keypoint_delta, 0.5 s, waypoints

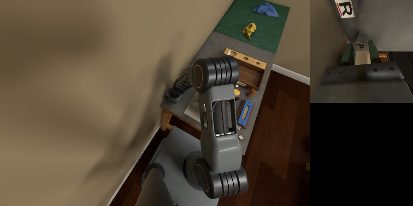R 102 755 373, -21 98 0, 82 18 -55, 37. Base. Head 31 65. Camera 791, 0 90 43, 100 0 0

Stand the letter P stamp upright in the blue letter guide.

R500501500521504487481495514 B500500500
